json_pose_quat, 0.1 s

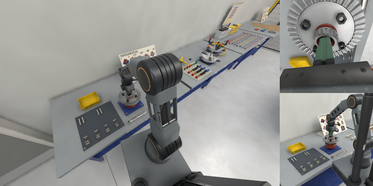R 460 38 1022, 0 -1 -100, -98 -20 0, 0. Base. Camera 10 137 1564, 58 -25 -77, -39 -92 0
{"arm": {"position": [0.460, 0.038, 1.022], "rotation": [0.004, 0.776, -0.631, 0.004], "gripper": 0.000}, "base": [0.000, 0.000, 0.000]}

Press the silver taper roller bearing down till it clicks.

{"arm": {"position": [0.460, 0.038, 1.023], "rotation": [0.004, 0.792, -0.610, 0.005], "gripper": 0.040}}
